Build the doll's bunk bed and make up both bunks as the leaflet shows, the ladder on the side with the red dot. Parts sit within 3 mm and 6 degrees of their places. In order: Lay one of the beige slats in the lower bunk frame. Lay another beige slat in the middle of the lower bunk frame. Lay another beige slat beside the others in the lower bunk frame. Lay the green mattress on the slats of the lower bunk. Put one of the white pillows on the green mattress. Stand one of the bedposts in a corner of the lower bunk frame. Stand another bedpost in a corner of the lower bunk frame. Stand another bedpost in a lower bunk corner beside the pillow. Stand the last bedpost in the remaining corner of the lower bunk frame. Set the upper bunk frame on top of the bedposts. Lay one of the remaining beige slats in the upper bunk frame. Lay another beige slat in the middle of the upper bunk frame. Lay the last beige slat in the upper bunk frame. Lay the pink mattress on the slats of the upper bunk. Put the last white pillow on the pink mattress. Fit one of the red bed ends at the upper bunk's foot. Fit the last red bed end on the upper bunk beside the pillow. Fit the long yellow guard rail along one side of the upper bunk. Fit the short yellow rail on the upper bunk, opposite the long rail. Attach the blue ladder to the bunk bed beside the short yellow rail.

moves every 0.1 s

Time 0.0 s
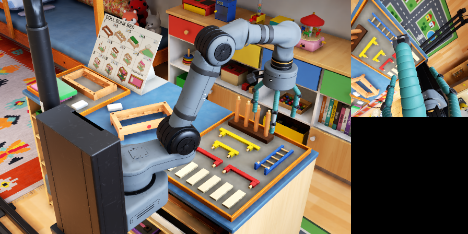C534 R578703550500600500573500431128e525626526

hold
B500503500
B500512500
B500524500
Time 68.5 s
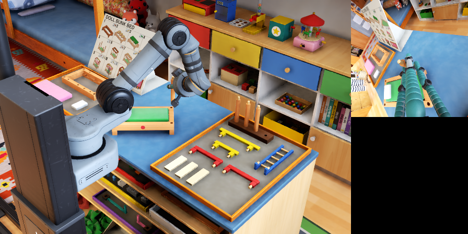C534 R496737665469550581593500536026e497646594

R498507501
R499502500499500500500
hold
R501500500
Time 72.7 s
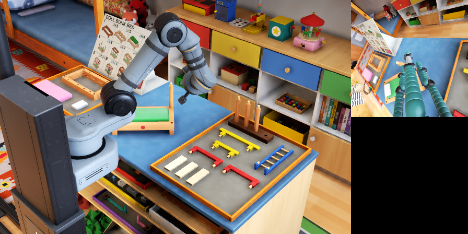C534 R515725650487551585599500515041e494637580

R555502480501522500500
R553501480501522500500
R553501479500522500500
R554502478500522500500
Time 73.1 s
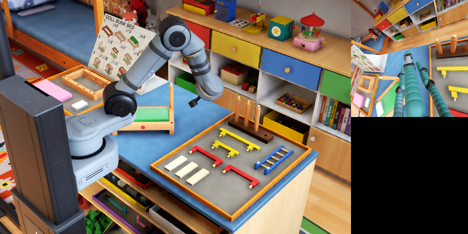C534 R538726641515551585598500482041e497637574

R554502478500522500500
R553501479500522500500
R552501479500522499500
R552502479500522499500
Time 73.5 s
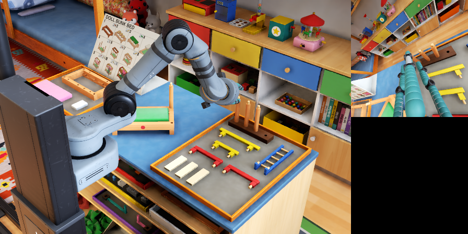C534 R562727632542550576588500452041e500639572

R551506479500522500500
R543519482500518500500
R531532487500514499500
R517535493500508499500e513528509
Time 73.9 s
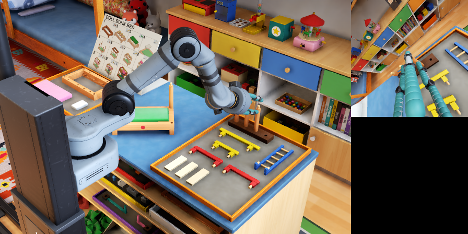C534 R579737625558550564574501432041e506646574

R505529498e509524506
R500517501e505514504
R499508501e501506503
Re501500501
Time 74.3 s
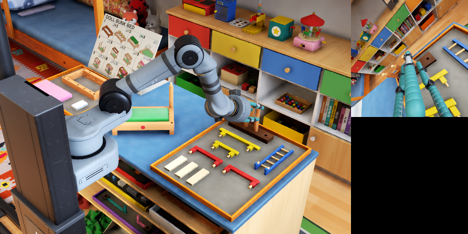C534 R579743625559550563573500432041e508654575

hold
hold
R500500500
R501501501
R505507505
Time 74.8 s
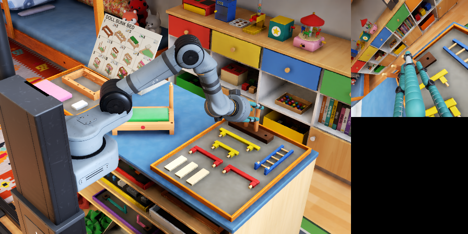C534 R579743625559550563573500432041e509653575

R508513510
R510515512
R510514510
R507511507
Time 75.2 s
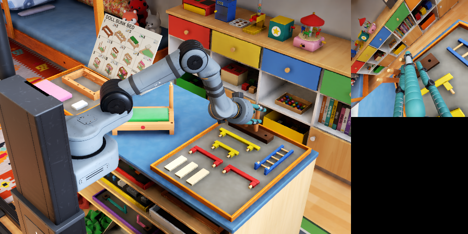C534 R583749629559550563573500432041e512660578

R504507504
R502503502
hold
hold
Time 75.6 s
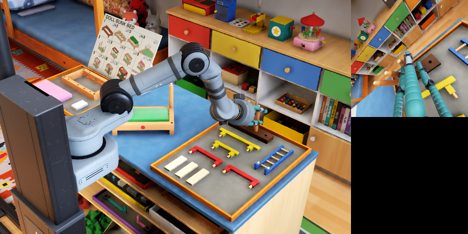C534 R584751630559550563573500432041e513662579

R499500500499500500476
hold
hold
hold
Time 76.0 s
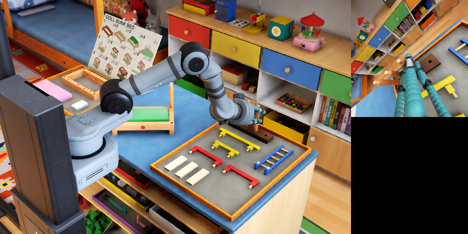C534 R584751630559550563573499432028e513662579

hold
hold
hold
hold
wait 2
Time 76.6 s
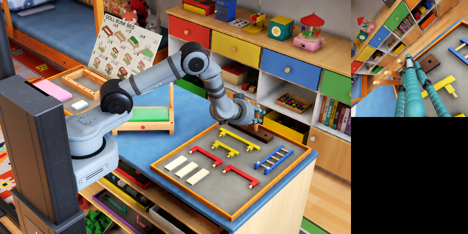C534 R584751630559550563573499432026e513661579

R501488500
R500473500501500500500
R496459500501499500500
R493451500501498499500
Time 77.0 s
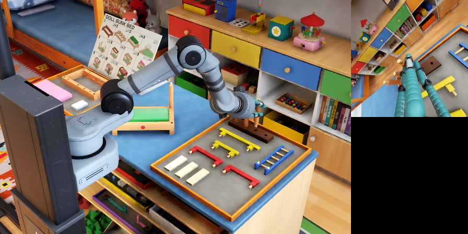C534 R584741630559550563573500432026e509653578

R492446501501497498500
R490446501502496497500
R482451502504492494500
R472460503505488491500
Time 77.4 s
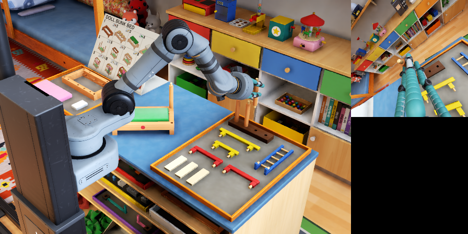C534 R578718631557545568577498437026e498639574

R459480504507484488500
R449501505509480486500
R445512505510478484500
R444515505509478485500
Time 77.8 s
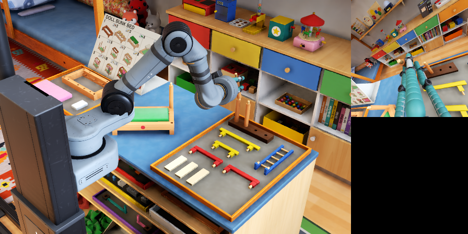C534 R558715633544526586590486458026e502642568

R443515504506478489500
R442516504501478494500
R442518503495478500500
R442519503489477505500
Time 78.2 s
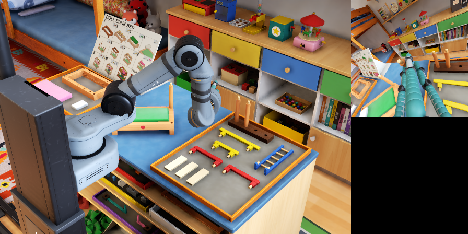C534 R533721634517520596597479487026e509649564

R442519503485478507500
R441520502483478508500
R442520501483479509500
R446520501484480508500
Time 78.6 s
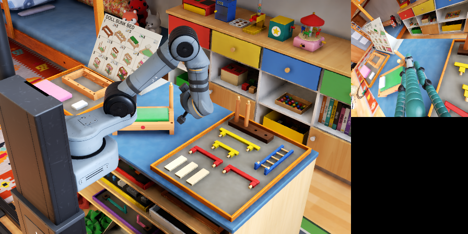C534 R508730635484541590597491522026e504642568

R462522501488485506500
R480522500493492503500
R492516499497497501500
R496508499499498501500
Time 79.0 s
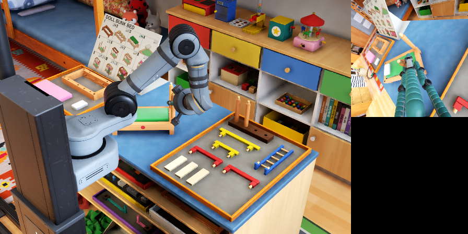C534 R497738635469550581593499536026e505644573

R498503500
hold
hold
R500500500
hold
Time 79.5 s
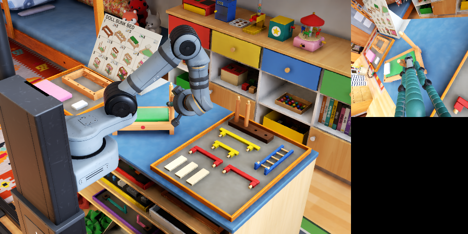C534 R496739635468550581593500537026e506644573

hold
R499501500
R498502500500500499500
R497503500
R498504500
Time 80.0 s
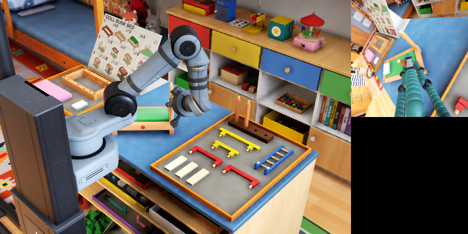C534 R495740635469550581593499537026e506645574

R500505500
R500505500
R500499501
hold
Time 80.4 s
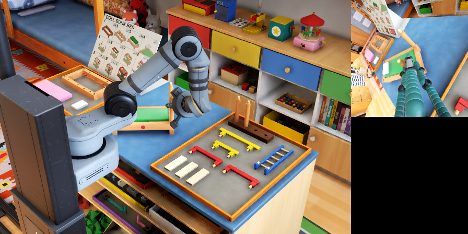C534 R496740635469550581593499537026e506646574

hold
hold
hold
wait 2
R500499500
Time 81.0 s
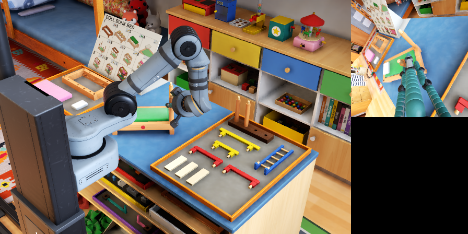C534 R495740635468550581593499537026e506645574

R500499501499499499500
R500502501
R500504500500500500500
R501505500
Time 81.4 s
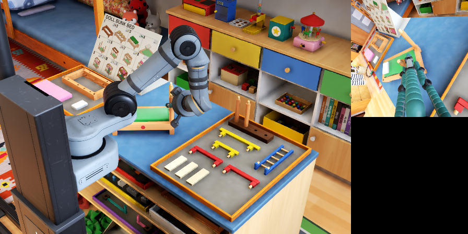C534 R495740635468551580593499538026e506645574

R500499501500500500500
hold
hold
hold
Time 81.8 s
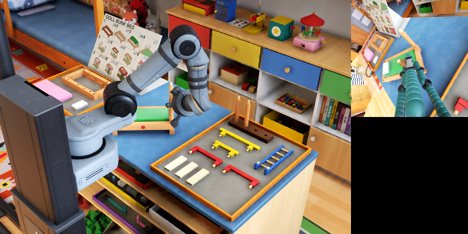C534 R495740636468551580593499538026e506645574

hold
hold
R500498499
R500496500
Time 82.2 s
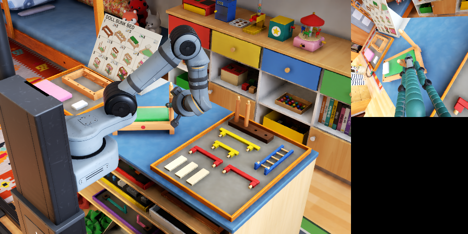C534 R495740635468551580593499538026e506645574

R500496500
R500498500
hold
hold
hold
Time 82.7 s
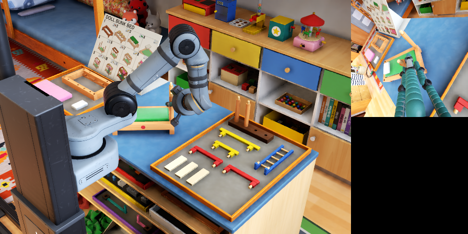C534 R496739635468551580593499538026e505644574

hold
R500502500
R500504500
R501505500
R501505500
